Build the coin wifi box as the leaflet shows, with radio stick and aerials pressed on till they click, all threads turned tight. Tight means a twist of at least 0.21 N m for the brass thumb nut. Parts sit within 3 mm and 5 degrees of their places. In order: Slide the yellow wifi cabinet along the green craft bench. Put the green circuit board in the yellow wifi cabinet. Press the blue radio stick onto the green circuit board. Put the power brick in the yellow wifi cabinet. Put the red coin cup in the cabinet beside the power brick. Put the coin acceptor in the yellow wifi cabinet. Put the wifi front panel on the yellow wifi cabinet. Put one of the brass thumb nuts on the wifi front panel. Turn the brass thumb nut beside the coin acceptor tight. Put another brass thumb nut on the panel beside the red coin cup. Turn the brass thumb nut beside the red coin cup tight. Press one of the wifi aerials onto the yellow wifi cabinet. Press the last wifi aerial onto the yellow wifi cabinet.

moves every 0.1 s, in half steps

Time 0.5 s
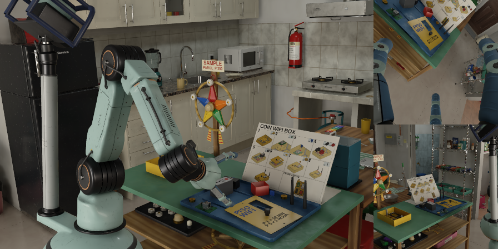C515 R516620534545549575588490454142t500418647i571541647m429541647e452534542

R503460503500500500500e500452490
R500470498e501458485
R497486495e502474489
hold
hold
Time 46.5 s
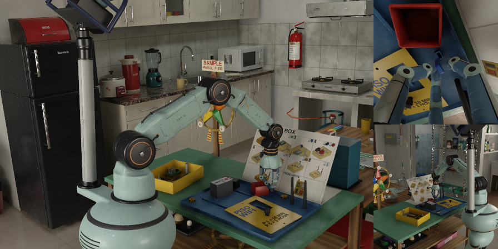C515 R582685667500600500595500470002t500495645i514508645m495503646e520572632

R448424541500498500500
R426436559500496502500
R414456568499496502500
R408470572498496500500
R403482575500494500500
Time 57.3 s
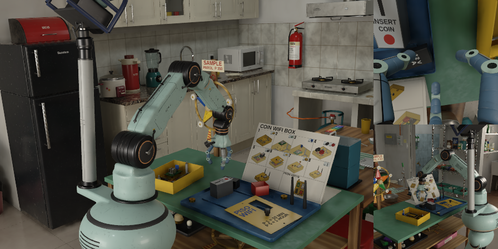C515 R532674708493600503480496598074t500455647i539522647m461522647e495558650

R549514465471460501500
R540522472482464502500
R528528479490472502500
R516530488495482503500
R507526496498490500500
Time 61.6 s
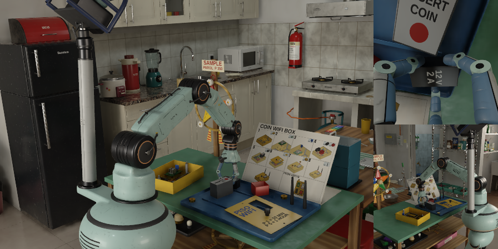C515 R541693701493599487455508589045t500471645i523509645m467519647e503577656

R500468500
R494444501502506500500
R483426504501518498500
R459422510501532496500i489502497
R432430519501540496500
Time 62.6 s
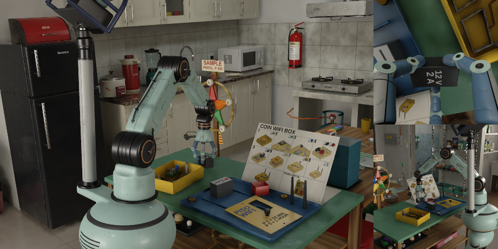C515 R508669710493600494517507598045t500472645i523508644m467519647e484553652

R399494527502552500500
R403496526502552500500i489500497m517489495
R403500526502552500500
R401506526502552501500i489501497
R401510526502552501500
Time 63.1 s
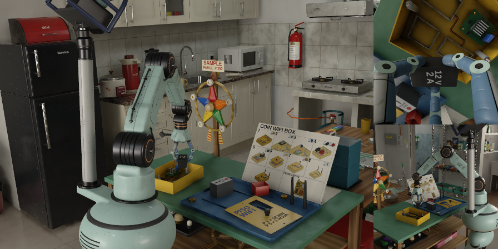C515 R481669717493600500561505579045t500472645i522509645m466518647e471549654

R403518526500550502500
R401526526500548502500
R409536524502546501500
R423546521502540501500
R442552514503534503500
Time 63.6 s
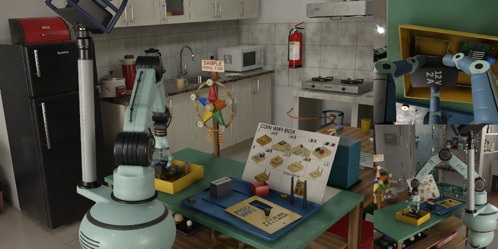C515 R458679724493600504588505548045t500472645i522509645m466518647e460553661

R463552509501526504500
R481544505500518502500
R492534502500512502500
R498520500502506500500
Ri489502497m518489494
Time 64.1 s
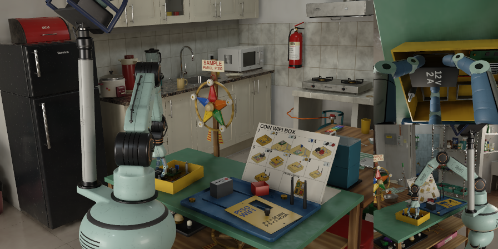C515 R454688725492600506593505536045t500472645i522509645m466518647e458559666

R500500500500500500500
hold
hold
R500502500
R500506500498498499500
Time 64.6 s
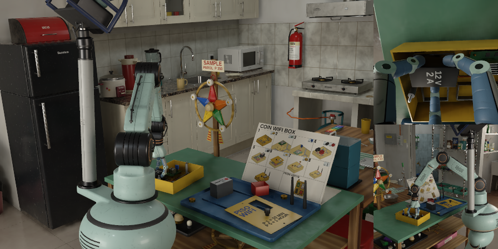C515 R454689725492600505593506536045t500472645i522509645m465518647e458560666

R500510502496496499500
R500510502i491498496m519491494
R502508500
R500508500
R500508498i490500497
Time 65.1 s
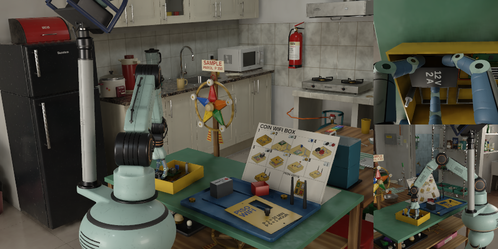C515 R454691725492600503593506537044t500471645i522507644m466518647e458562668

R500508500t500506498
R500510500m518490495
R500510500i490501498
R500508500
hold
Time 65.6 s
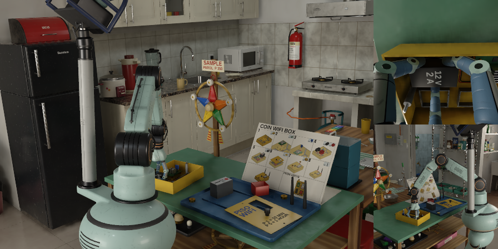C515 R454694725492600503593506537044t500472645i522508644m466518647e458564669

R500502500
hold
hold
R500500500i489502497m518489494
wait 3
R500500500
Ri489503497m517488494
hold
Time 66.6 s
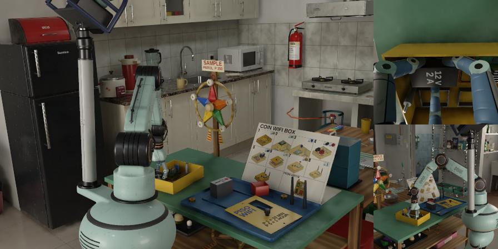C515 R454694725492600503593506537044t500472645i522508644m466518647e458564669

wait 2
Rt500503499i495501499m509494498
Rt500499500i500499500m501500500
Rt500498500i502501500m498501500
Rt500496500i504503500m497502500
Rt500491501i512509501m494504500
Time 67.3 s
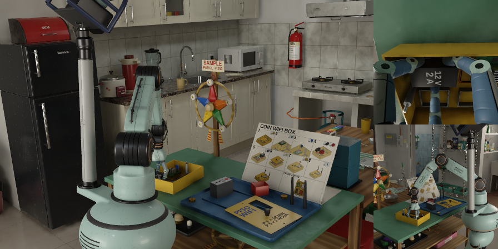C515 R454694725492600503593506537049t500470645i524509645m463519647e458564669

Rt500488501i514512501
Rt500492501i515513501m499502499
Ri512510501m505499500
R499494502i510507501m505498500
R499484502
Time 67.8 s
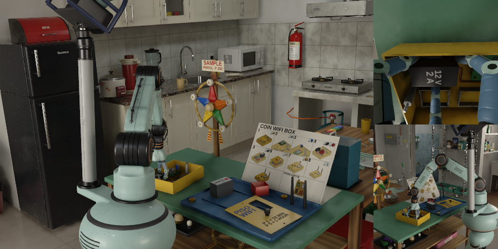C515 R454693725492600503593506537070t500459646i537525646m463521647e458563668

R499472502i506501501
R500462500i504499501
R500462498i500497500
R500470500i496495500
R500484500i494495500
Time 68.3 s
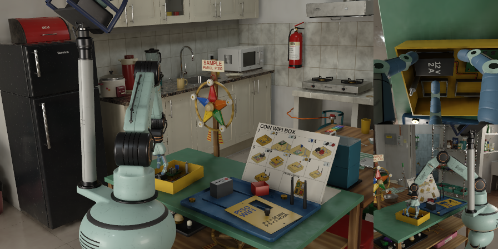C515 R454685725492600504593506537070t500459646i541524647m464520647e458558665

R500494500i495497500
hold
hold
R508480498t500505501i494497500m506497500
R521460493502500500500t500511501i489494500m511494500
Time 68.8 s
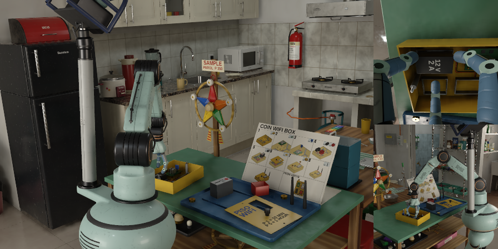C515 R454682725492600503593506537065t500460646i535521647m465520647e458556664

R545456483505502503500t500512500i489494499m511494499
R570460475510504506500t500513500i489493500m511494500
R591470469519504510500t500509500i492495500m508496500
R601482465528504512500t500504498i495497498m505497498
R600492463531504511500t500505500i496498500m504498500
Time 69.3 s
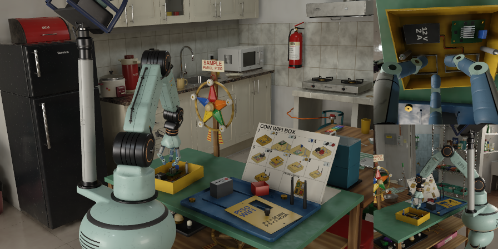C515 R474673719486597518593507536032t500477647i521512647m479512647e469547652

R596498464533504510500t500503499i496498499m504498499
R598500464536504506500t500507498i492495497m508495497
R603500465535506502500t500501500i499500500m501500500
R606500464528506497500t500503499i496498498m504498498
R609500465519506493500t500498501i502501501m498501501
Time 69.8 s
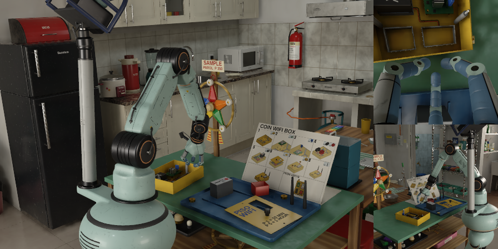C515 R501673709483587547595501532021t500481645i516509645m484509645e486545641

R611500465510508489500t500503499i496497498m504497498
R610500463503508489500t500506497i491495496m509495496
R608500463500506490500t500508496i489494495m511494495
R609500465497506488500t500496502i505503503m495503503
R603500467485506489500
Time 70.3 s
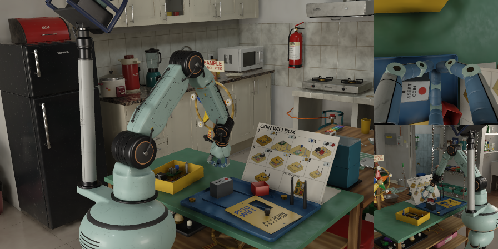C515 R531673699494586551596491526006t500487643i508505642m492505642e498548634

R601500467473506492500
R600498471463506493500
R598498472457504494500
R598500472458504496500
R602504469459504500500
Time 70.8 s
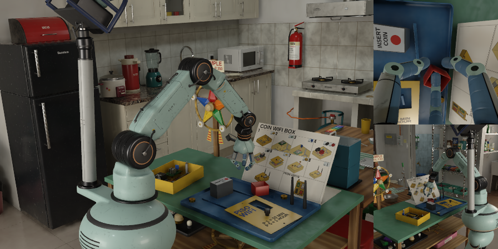C515 R559673690500598521597494525024t500480646i517510646m483510646e506556636

R598508470465504500500
R590514472475504500500
R569522479485504499500
R550530484491502498500
R529532491496500499500
